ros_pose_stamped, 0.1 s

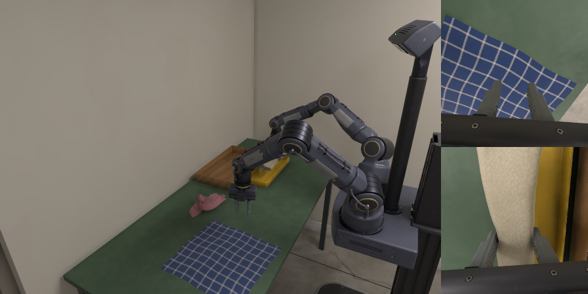R 606 -360 106, 0 0 -100, 100 0 0, 47. L 509 261 142, 0 0 -100, -95 -32 0, 37. Base. Camera 7 1233 922, 48 -78 -40, -86 -51 -4
right_pose: {position: {x: 0.6062, y: -0.3601, z: 0.1059}, orientation: {x: -0.708, y: -0.707, z: 0.001, w: 0.000}}
right_gripper: {position: 0.0469}
left_pose: {position: {x: 0.5087, y: 0.2614, z: 0.1417}, orientation: {x: -0.813, y: 0.583, z: -0.002, w: 0.001}}
left_gripper: {position: 0.0368}
base: {forward: 0.0000, left: 0.0000, turn_left: 0.000}

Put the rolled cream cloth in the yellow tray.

right_pose: {position: {x: 0.6105, y: -0.3638, z: 0.0799}, orientation: {x: -0.708, y: -0.707, z: -0.003, w: -0.008}}
right_gripper: {position: 0.0369}
left_pose: {position: {x: 0.5087, y: 0.2616, z: 0.1415}, orientation: {x: -0.813, y: 0.583, z: -0.002, w: 0.000}}
base: {forward: -0.0002, left: 0.0000, turn_left: 0.000}
